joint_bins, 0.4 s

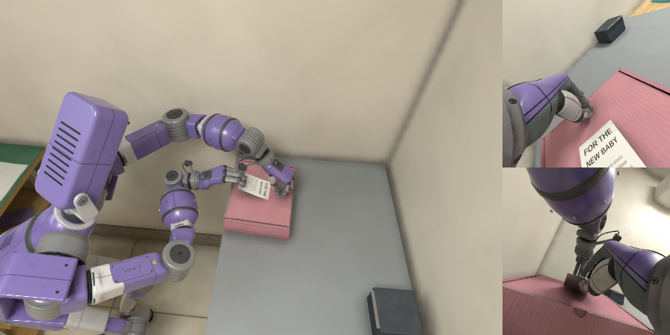R joints 107 -18 -91 85 -29 -106 96, 558 219 110, 87 5 -49, 49 -21 85, 8, tips 16 37 123, 21 59 124, 4 61 125, -13 61 121. L joints 128 43 -80 80 80 -60 13, 692 180 80, 7 -3 -100, -91 41 -7, 0, tips 15 -44 124, 21 -53 126, 4 -50 125, -13 -51 121. Torso joints 241. Base. Camera 549 -529 1002, 4 67 -74, 100 -5 1

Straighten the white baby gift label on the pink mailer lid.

116 125 132 132 113 125 118 19 128 128 128 128 128 128 128 128 128 128 128 128 128 128 128 128 128 128 128 0 127 132 129 129 125 129 128 128 128 128 128 128 128 128 128 128
